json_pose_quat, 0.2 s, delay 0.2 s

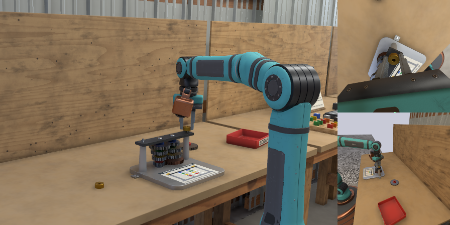R 577 -202 145, 0 0 -100, -80 -60 0, 29. Camera -458 1051 525, 66 -73 -20, -74 -67 3
{"arm": {"position": [0.577, -0.202, 0.145], "rotation": [0.000, 0.893, -0.449, 0.000], "gripper": 0.029}}

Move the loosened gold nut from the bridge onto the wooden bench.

{"arm": {"position": [0.577, -0.204, 0.153], "rotation": [0.001, 0.895, -0.447, -0.001], "gripper": 0.000}}
